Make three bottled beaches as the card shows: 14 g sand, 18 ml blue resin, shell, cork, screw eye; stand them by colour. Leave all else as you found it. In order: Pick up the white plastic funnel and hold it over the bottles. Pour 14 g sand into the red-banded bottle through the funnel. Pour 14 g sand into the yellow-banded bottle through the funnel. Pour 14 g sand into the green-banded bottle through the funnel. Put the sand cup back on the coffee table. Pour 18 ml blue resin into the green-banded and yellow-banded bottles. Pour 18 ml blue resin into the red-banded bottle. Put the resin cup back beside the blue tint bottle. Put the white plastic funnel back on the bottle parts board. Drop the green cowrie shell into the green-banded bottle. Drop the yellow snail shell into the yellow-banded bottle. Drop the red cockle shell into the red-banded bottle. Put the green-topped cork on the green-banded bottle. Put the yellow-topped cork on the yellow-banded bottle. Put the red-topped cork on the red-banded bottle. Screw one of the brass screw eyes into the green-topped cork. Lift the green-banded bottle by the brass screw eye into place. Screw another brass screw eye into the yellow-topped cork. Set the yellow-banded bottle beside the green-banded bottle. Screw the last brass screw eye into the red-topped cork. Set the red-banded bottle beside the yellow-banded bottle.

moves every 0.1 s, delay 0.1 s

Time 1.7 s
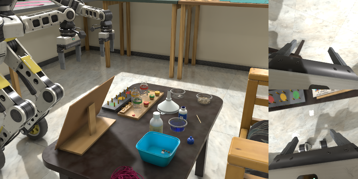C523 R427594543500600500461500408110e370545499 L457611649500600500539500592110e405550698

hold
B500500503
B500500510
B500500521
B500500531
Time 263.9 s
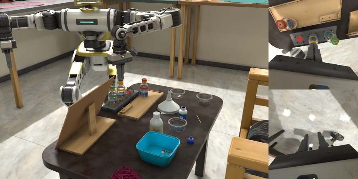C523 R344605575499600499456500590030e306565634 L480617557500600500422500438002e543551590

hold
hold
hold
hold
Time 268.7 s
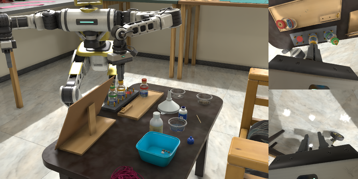C523 R344605575499600499456500590030e306565634 L480617557500600500422500438002e543551590

hold
hold
hold
hold
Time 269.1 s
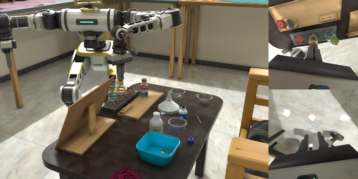C523 R344605575499600499456500590030e306565634 L480617557500600500422500438002e543551590

hold
hold
hold
hold
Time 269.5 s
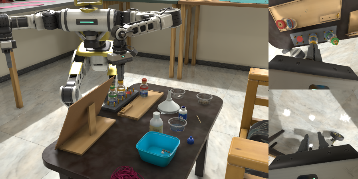C523 R344605575499600499456500590030e306565634 L480617557500600500422500438002e543551590

hold
hold
hold
hold
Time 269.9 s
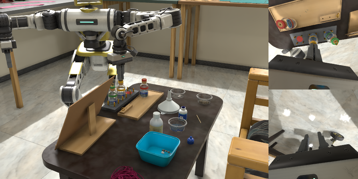C523 R344605575499600499456500590030e306565634 L480617557500600500422500438002e543551590

hold
hold
hold
hold
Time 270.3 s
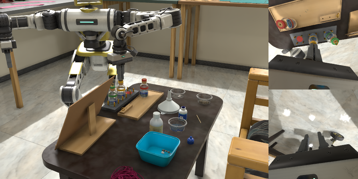C523 R344605575499600499456500590030e306565634 L480617557500600500422500438002e543551590

hold
hold
hold
hold
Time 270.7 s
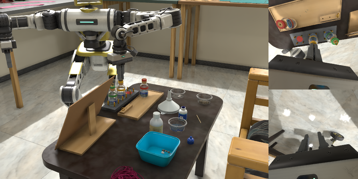C523 R344605575499600499456500590030e306565634 L480617557500600500422500438002e543551590

hold
hold
hold
hold
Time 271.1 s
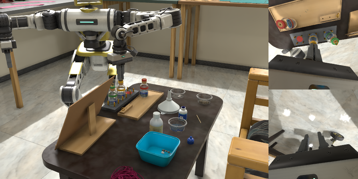C523 R344605575499600499456500590030e306565634 L480617557500600500422500438002e543551590

hold
hold
hold
hold
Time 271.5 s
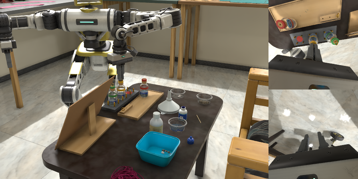C523 R344605575499600499456500590030e306565634 L480617557500600500422500438002e543551590

hold
hold
hold
L500501500500500500520
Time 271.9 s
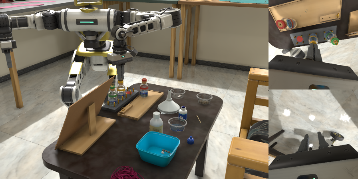C523 R344605575499600499456500590030e306565634 L480617557500600500422500438002e543551590

hold
hold
L500500500
L500498500
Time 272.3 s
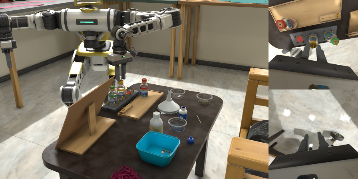C523 R344605575499600500456500590030e306565634 L480617557500600500422500438022e543551590

L500492500
L501487496500497500500
L505486486500489500500e499493500
L509490474500481500500e496493497
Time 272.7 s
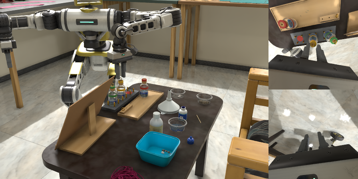C523 R344605575499600499456500590030e306565634 L481614556500600500423500436022e543550591

L514502463500473500500e492499492
L516513456500468500497e489506488
L516517455500467500500e486506486
L514516460500470500500
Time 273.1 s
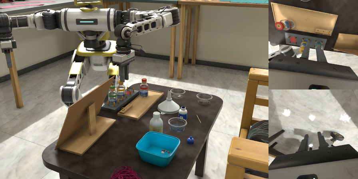C523 R344605575499600500456500590030e306564634 L486614541500600501453501412020e540550588

L511511471499478499500
L506507482499487499500
L502503491499494500500
hold
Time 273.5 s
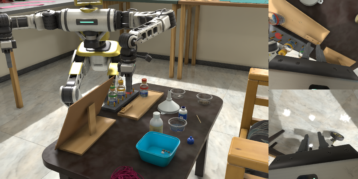C523 R344605575499600499456500590030e306565634 L491619528500600501485501401019e535552583

hold
hold
hold
hold
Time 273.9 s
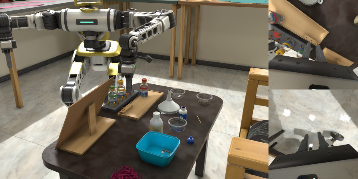C523 R344605575499600499456500590030e306565634 L491619527500600500487500401019e535552583

hold
hold
hold
hold
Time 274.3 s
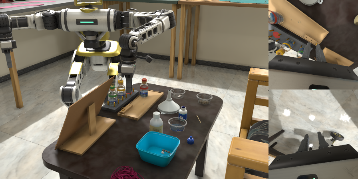C523 R344605575499600500456500590030e306565634 L491619527500600500487500401019e535552583

hold
hold
hold
hold
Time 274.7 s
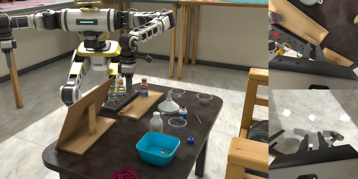C523 R344605575499600500456500590030e306565634 L491619527500600500487500401019e535552583

hold
hold
hold
hold
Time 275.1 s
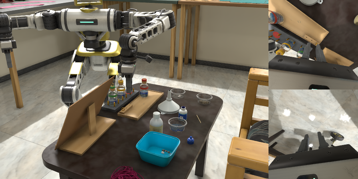C523 R344605575499600500456500590030e306565634 L491619527500600500487500401019e535552583

hold
hold
hold
hold
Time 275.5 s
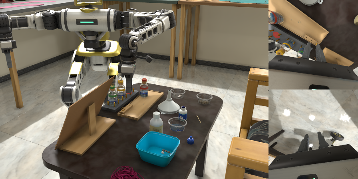C523 R344605575499600500456500590030e306565634 L491619527500600500487500401019e535552583

hold
hold
hold
hold
